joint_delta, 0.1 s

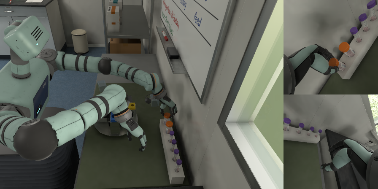R joints 127 71 -103 112 -136 105 -103, 553 -242 200, 0 0 -100, 71 -70 0, 47, tips 12 9 105, 18 69 105, 4 69 105. L joints 99 21 -62 47 80 -75 56, 722 -13 125, 0 0 -100, -97 26 0, 26, tips 13 -19 104, 18 -58 105, 4 -58 105. Torso joints 157. Base. Camera 520 -719 801, 8 79 -61, 100 -6 4

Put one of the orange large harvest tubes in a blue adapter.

R500500500500500500500501t500500500i500500500m500499500 L500500500500500500500485t502479494i499514496m500507498 B500500500
